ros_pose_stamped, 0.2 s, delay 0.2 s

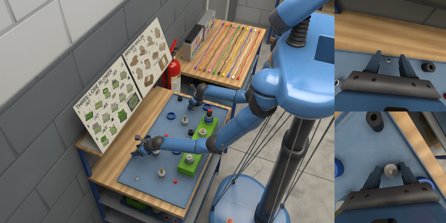R 542 -262 22, 31 -15 -94, -44 -90 0, 55. L 702 257 64, 71 -3 -71, -5 -100 0, 51. Base. Camera 41 1214 1557, 30 -63 -71, -91 -41 -2
right_pose: {position: {x: 0.5424, y: -0.2616, z: 0.0219}, orientation: {x: 0.959, y: -0.224, z: 0.169, w: 0.039}}
right_gripper: {position: 0.0550}
left_pose: {position: {x: 0.7021, y: 0.2570, z: 0.0643}, orientation: {x: 0.924, y: -0.021, z: 0.382, w: 0.009}}
left_gripper: {position: 0.0508}
base: {forward: 0.0000, left: 0.0000, turn_left: 0.000}

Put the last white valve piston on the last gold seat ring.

right_pose: {position: {x: 0.5419, y: -0.2615, z: 0.0220}, orientation: {x: 0.959, y: -0.224, z: 0.170, w: 0.039}}
right_gripper: {position: 0.0310}
left_pose: {position: {x: 0.7022, y: 0.2570, z: 0.0640}, orientation: {x: 0.924, y: -0.021, z: 0.382, w: 0.010}}
base: {forward: -0.0002, left: 0.0001, turn_left: 0.000}
